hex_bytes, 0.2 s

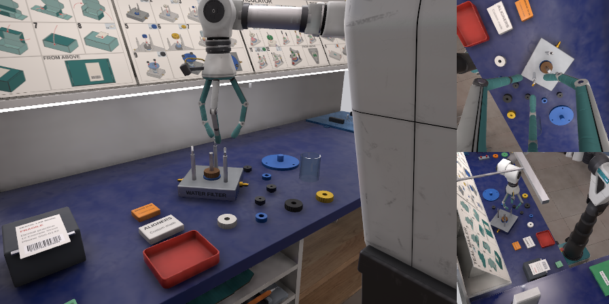R -22 235 762, 1 100 -1, 20 1 98, 54, tips 0 -33 199, 29 17 199, -29 17 199. Base. Camera 408, -1 35 94, 100 2 0

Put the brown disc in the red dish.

8EB8CE85C8017FC7F3B17800800800800800800800800800800800800
